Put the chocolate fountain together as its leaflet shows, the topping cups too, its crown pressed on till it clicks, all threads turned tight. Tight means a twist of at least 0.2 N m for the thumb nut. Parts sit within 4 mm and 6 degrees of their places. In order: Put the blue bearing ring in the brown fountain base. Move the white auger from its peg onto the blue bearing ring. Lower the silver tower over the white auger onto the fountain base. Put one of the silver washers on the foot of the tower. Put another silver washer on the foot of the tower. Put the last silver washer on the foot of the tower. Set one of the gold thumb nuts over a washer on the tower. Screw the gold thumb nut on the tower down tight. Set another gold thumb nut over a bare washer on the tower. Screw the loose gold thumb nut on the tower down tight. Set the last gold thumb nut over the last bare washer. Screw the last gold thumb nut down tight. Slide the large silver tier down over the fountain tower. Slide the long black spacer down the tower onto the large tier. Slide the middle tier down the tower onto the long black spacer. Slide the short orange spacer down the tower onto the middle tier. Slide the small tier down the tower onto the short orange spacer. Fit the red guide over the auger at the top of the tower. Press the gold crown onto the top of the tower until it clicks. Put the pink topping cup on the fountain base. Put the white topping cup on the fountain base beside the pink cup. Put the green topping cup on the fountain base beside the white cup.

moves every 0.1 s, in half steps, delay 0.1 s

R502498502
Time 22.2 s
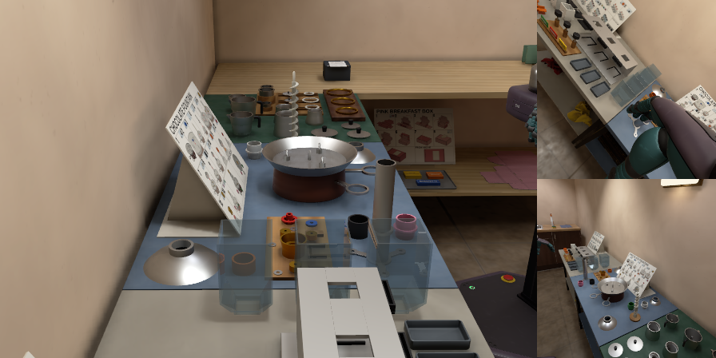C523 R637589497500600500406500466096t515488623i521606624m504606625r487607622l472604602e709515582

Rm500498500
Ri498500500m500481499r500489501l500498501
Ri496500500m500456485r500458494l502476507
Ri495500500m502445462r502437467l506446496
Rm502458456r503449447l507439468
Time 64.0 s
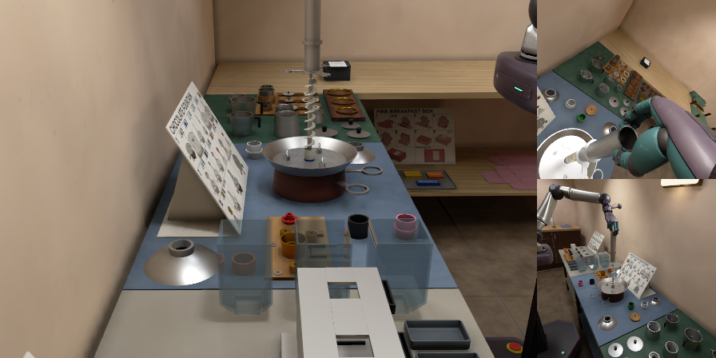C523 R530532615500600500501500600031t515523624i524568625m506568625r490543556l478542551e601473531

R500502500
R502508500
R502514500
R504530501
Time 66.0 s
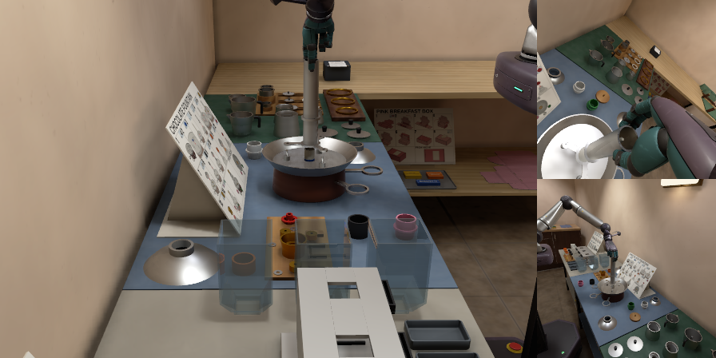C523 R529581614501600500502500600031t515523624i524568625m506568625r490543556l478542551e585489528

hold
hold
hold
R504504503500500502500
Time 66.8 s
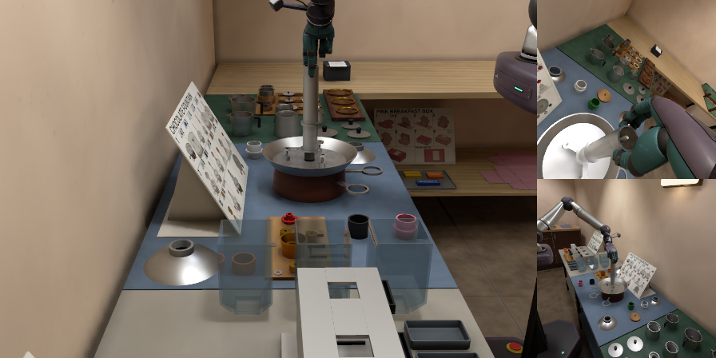C523 R530584615500600500502500600031t515523624i524568625m506568625r490543556l478542551e584491528

R504524501
hold
hold
R502500502
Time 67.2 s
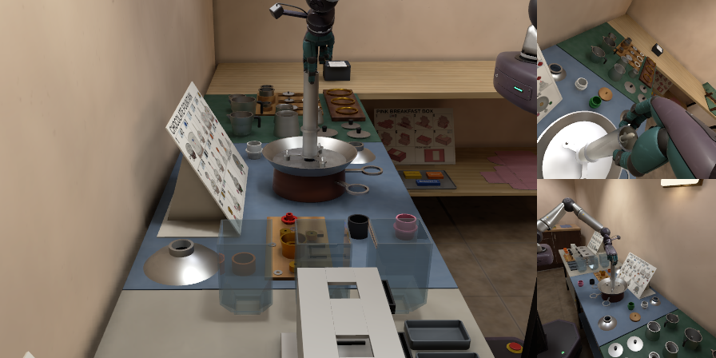C523 R530588614500600500502500600031t515523624i524568625m506568625r490543556l478542551e583493528

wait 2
R502500500t502516496i499491498m500492497
R502498500t501500500i500499500m500499500
Rt500498500i500502500m500502500
Rt500497500i500504500m500504500
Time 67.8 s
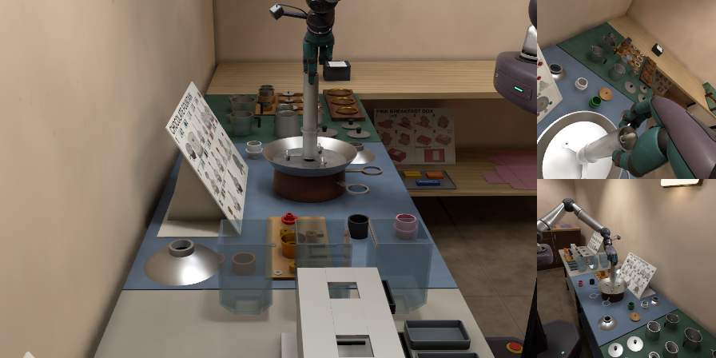C523 R530588615500600500502500600033t515521625i524569625m506569626r490543556l478542551e582493528

Rt500493500i500509500m500509500r500499502l500499501
Ri500508500m500508500r501497503l501497503
Rt500497500r500498506l501498505
Rm501501500r500499504
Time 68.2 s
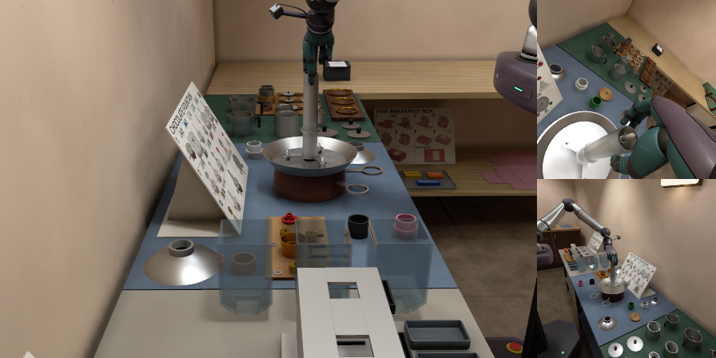C523 R530588615500600500502500600048t515514625i524577625m506578626r490540558l478539553e582493528

R502488500r500500503l500500502
R502470500t500501500r500500502l500500502
R502450500r500500502
R502436498500502500500r500500502
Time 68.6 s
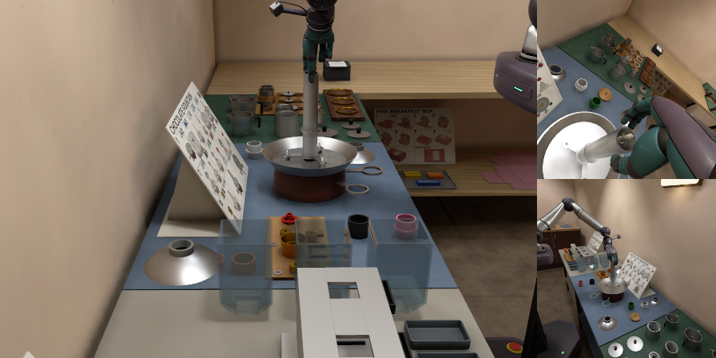C523 R529585614500600500502500600048t515515624i524578625m507578626r490540563l478539557e583492528

R499434486500508500500r500500502l500500502
R491438464500518500500r500500502e516500466
R482454432500532500500r500500502e508522449
R476472398500548500500l501500501
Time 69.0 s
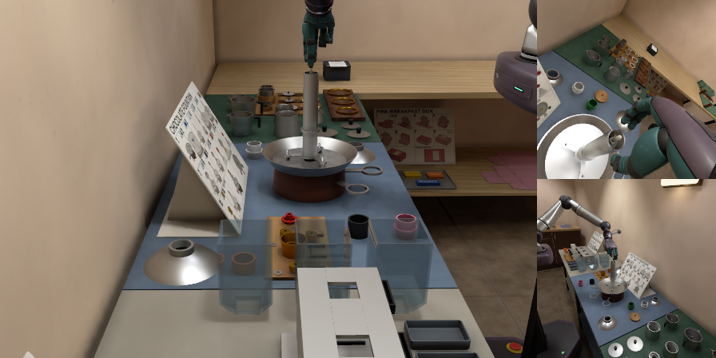C523 R528574610499600500510500599048t515516624i524578625m507578626r490540566l478539559e587489524

R473494375500560500500
R473516363500566498500
R474536359500570498500
R477554361498572498500
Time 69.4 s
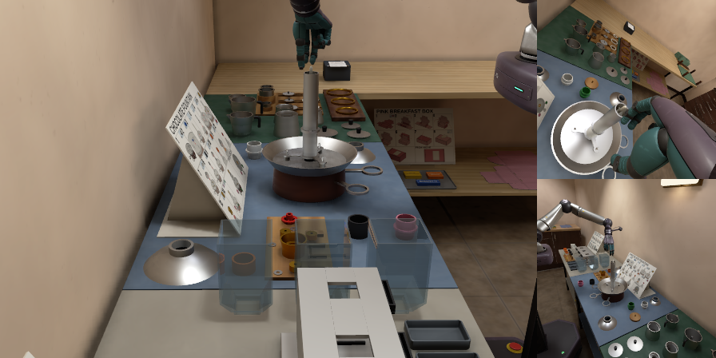C523 R524575589499600501543500590048t515516624i524578625m507578626r490540566l479539560e585499514

R480570366498572500500
R481582372498572500500
R484594379498570500500
R485602387498570500500
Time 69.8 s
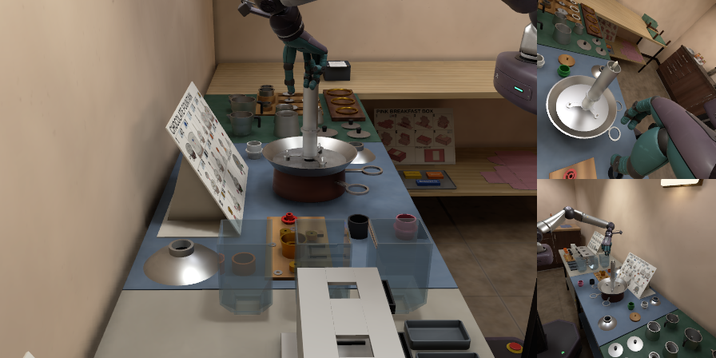C523 R520587568499600501574500567048t515516624i524578625m507578626r490540566l479539560e580511512

R488608400498568500500
R490610415498562500500
R492600433498554500500
R494582454496542499500
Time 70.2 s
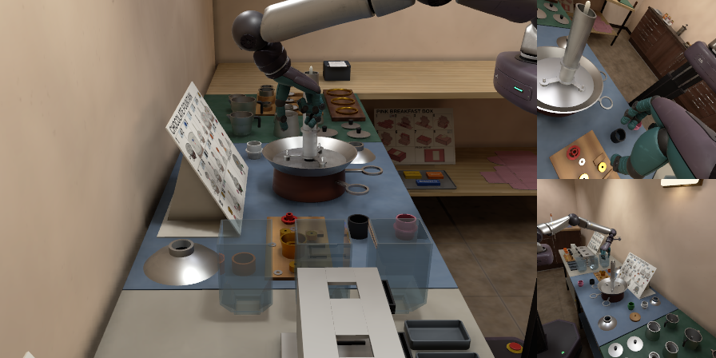C523 R518602555500600501591500542048t515516624i524578625m507578626r490540566l479539560e575521515

R497556473496528499500
R500532488
R501514496498506502500
hold
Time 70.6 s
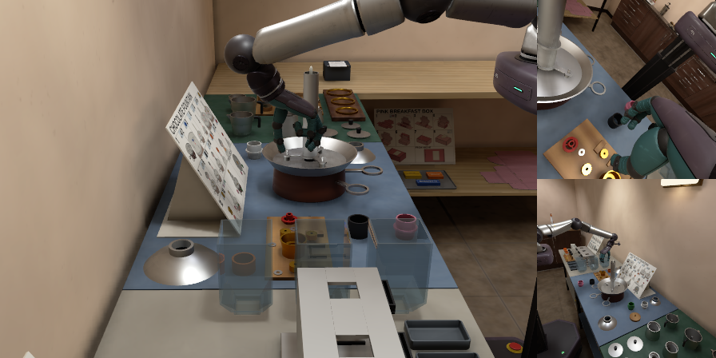C523 R518611550500600500596499527048t515516624i524578625m507578626r490540566l479539560e572529519

hold
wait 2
Rt500497501i499504501m499496498
Rt500489501i497513501m498480487
Rt500480500i495519500m499471471
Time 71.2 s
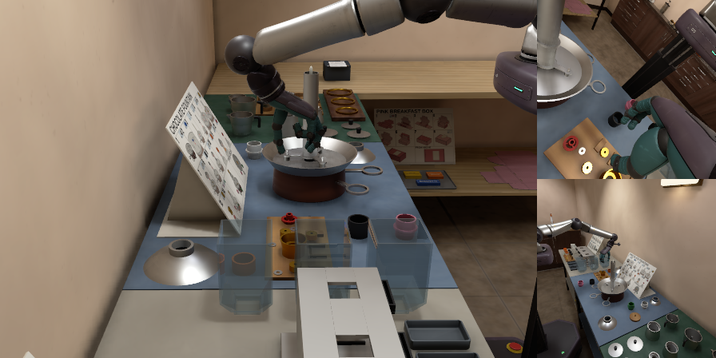C523 R517611550500600500596500527049t515514625i524581626m506575624r490540566l479539560e572529519

Rt500477498i494522498m501472458
Rt500482497i494515497m502486464
Rm501495479
Rm500499492
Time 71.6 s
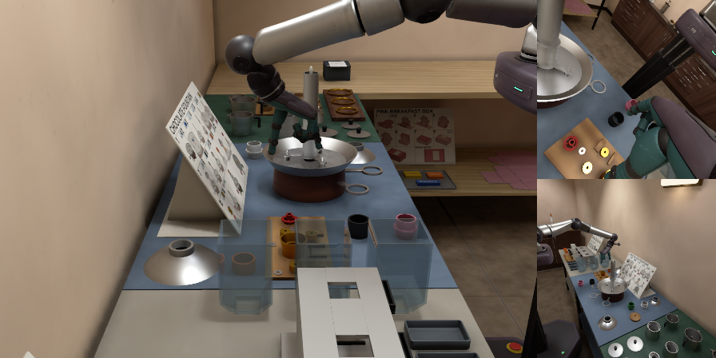C523 R517611550500600500596500527068t515491624i517604624m506544583r490540566l479539560e572529519

Rt500499500m500500497
hold
hold
hold
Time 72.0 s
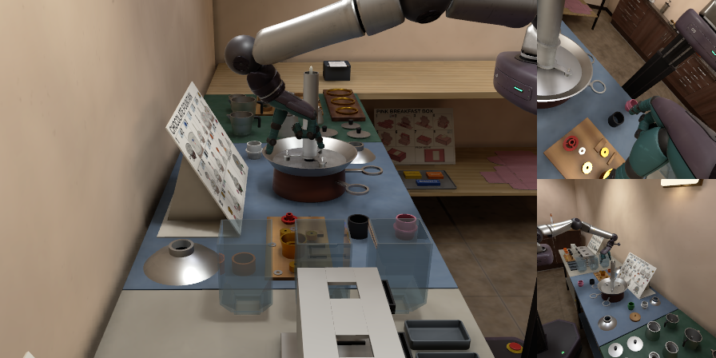C523 R517611550500600500596500527073t515487623i515606624m506544574r490540566l479539560e572529519

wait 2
R502504502e500512500
R504514503e500524498
R504530501e500538498
R504544501e500552500
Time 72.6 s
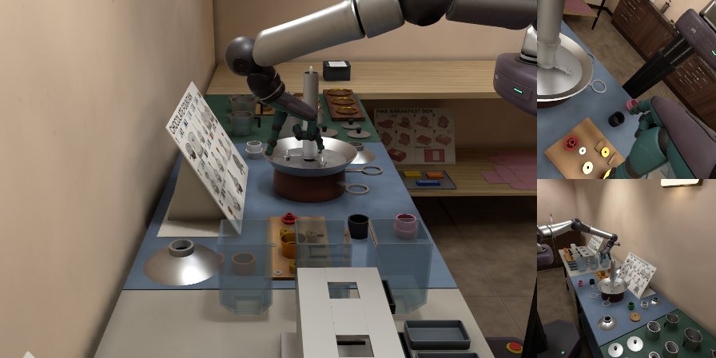C523 R517612550500600500596500527072t515488623i515606624m506544574r490540566l479539560e572530519

R502558500e498564502
R502572502e497572504
R502574502e497572504
R502568502e497568504
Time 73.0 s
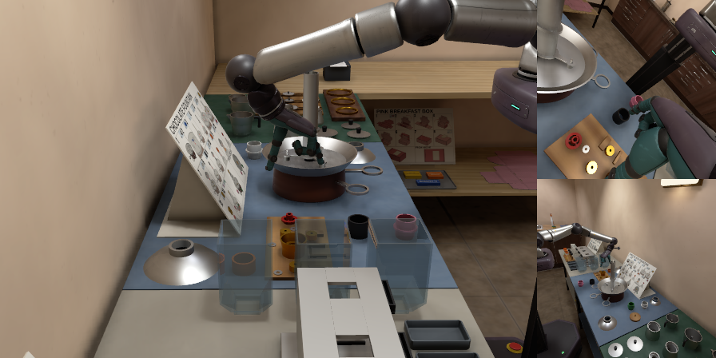C523 R517624549500600500596500527072t515488623i515606624m506544574r490540566l479539560e572542519

R502560502e497562504
R502554502e497558504
R502548502e500554502
R504550503e500554502
